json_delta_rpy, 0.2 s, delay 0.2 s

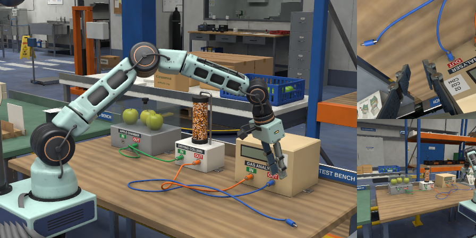R 604 -394 131, 32 -11 -94, 34 94 0, 32. Base. Camera -743 -1184 651, 72 65 -22, 67 -74 0

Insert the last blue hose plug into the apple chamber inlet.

{"arm": {"position": {"x": -11.7, "y": -16.3, "z": 1.9}, "rotation": {"roll": -0.6, "pitch": -0.2, "yaw": -12.9}}}
